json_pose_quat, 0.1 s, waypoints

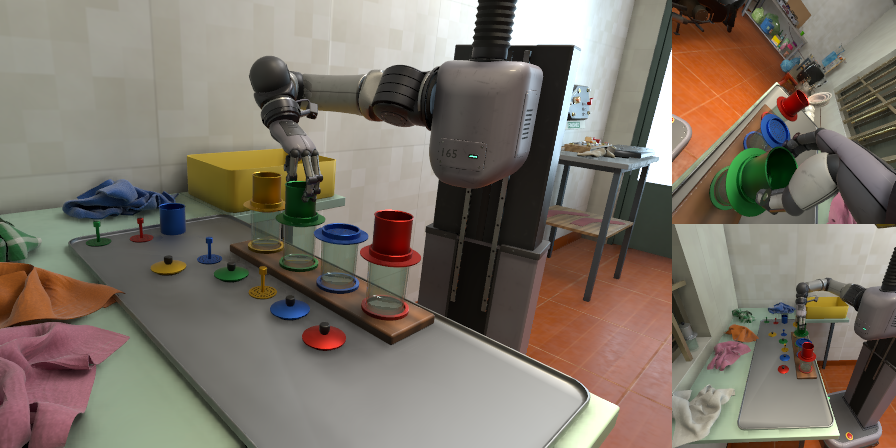R 350 -181 151, 0 0 -100, 36 93 0, 45, tips 13 10 104, 20 68 105, 5 68 105, -9 36 47. Base. Camera 910 288 327, -78 -55 -30, -59 81 6
{"arm": {"position": [0.350, -0.181, 0.151], "rotation": [0.000, 0.185, 0.983, 0.002], "gripper": 0.045, "thumb": [0.013, 0.010, 0.104], "index": [0.020, 0.068, 0.105], "middle": [0.005, 0.068, 0.105], "ring": [-0.009, 0.036, 0.047]}, "base": [0.000, 0.000, 0.000]}

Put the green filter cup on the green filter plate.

{"arm": {"position": [0.350, -0.180, 0.150], "rotation": [-0.001, 0.182, 0.983, 0.000], "gripper": 0.031, "thumb": [0.013, 0.015, 0.104], "index": [0.020, 0.065, 0.105], "middle": [0.005, 0.065, 0.105], "ring": [-0.009, 0.036, 0.046]}}
